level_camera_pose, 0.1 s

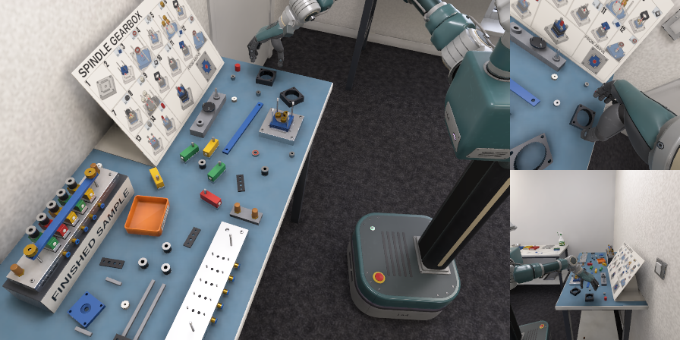R 40 826 1089, 0 100 -5, -95 2 32, 75, tips 15 2 125, 21 92 126, 4 92 125, -12 92 122, -27 92 108. Base. Camera 915, 0 79 61, 100 0 0
R510706522500600495405502532075t500500500i500500500m500500500r500500500l500500500 B500500500

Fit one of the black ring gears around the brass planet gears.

R509713525500600498404501529075t500499500l500502500
